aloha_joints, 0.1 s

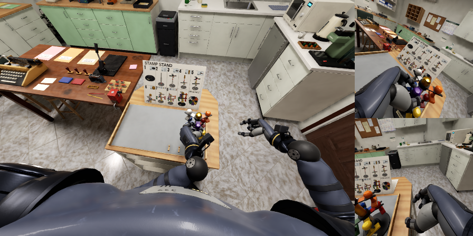R joints -24 45 11 130 50 -48 52, 426 -261 211, 20 64 -74, 95 -30 0, 26, tips 15 19 124, 15 76 126, 6 44 74, -10 40 66, -21 40 59. L joints -5 -1 -61 120 -63 -84 126, 397 -45 227, 72 -46 -51, -53 -85 2, 13, tips 15 -26 124, 15 -62 126, 7 -45 64, -10 -42 57, -22 -42 52. Torso joints 878. Base. Head 8 57. Camera 119 9 716, 54 8 -84, 14 -99 0
[-0.091, -0.013, -1.072, 2.093, -1.104, -1.466, 2.205, 0.13, 0.015, -0.026, 0.124, 0.015, -0.062, 0.126, 0.007, -0.045, 0.064, -0.010, -0.042, 0.057, -0.022, -0.042, 0.052, -0.425, 0.779, 0.187, 2.266, 0.865, -0.837, 0.911, 0.27, 0.015, 0.019, 0.124, 0.015, 0.076, 0.126, 0.006, 0.044, 0.074, -0.010, 0.040, 0.066, -0.021, 0.040, 0.059, 0.878, 0.000, 0.000, 0.000, 0.139, 0.998]

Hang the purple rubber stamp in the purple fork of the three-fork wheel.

[-0.045, -0.052, -1.117, 2.032, -1.156, -1.587, 2.275, 0.00, 0.016, -0.034, 0.123, 0.016, -0.054, 0.124, 0.007, -0.044, 0.064, -0.010, -0.042, 0.057, -0.022, -0.042, 0.052, -0.423, 0.780, 0.187, 2.267, 0.865, -0.839, 0.913, 0.27, 0.015, 0.018, 0.124, 0.015, 0.076, 0.126, 0.006, 0.044, 0.074, -0.010, 0.040, 0.066, -0.022, 0.040, 0.058, 0.878, 0.000, 0.000, 0.000, 0.139, 0.998]
